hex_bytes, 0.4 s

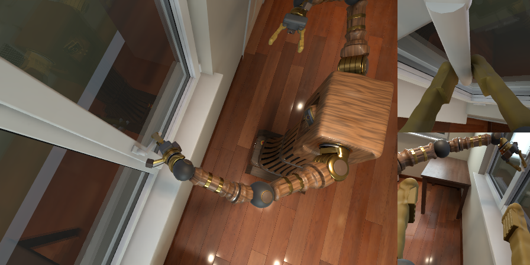R 262 741 568, -40 7 -91, -91 2 41, 100. L -258 806 217, -61 45 65, -15 -87 47, 17. Camera 2179, -11 95 28, 99 11 0

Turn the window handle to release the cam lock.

8008008008008008000007E49277A664570E53DFFF
